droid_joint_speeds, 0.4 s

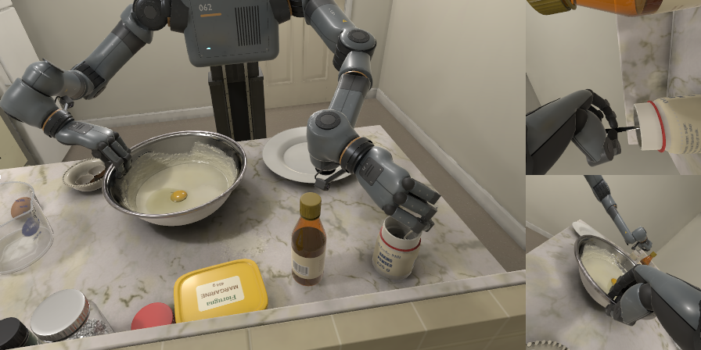R joints 7 53 8 109 98 -84 -51, 500 -308 86, 7 20 -98, 31 92 21, 6, tips 17 40 123, 25 62 124, 6 64 124, -14 66 120. L joints 65 31 -71 51 -9 -61 44, 831 257 142, 37 82 -44, -92 25 -30, 0, tips 17 -34 108, 24 -51 109, 6 -45 66, -13 -41 59. Torso joints 700. Camera 1156 -31 519, -79 7 -61, 13 99 -6

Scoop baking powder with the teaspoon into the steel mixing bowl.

[0.00, 0.00, 0.00, 0.00, 0.00, 0.00, 0.00, 1.00, 0.000, 0.000, 0.000, 0.000, 0.000, 0.000, 0.000, 0.000, 0.000, 0.000, 0.000, 0.000, 0.00, 0.00, 0.19, 0.02, 0.40, 0.08, -0.24, 1.00, 0.000, 0.000, 0.000, 0.000, 0.000, 0.000, 0.000, 0.000, 0.000, 0.000, 0.000, 0.000, 0.000]
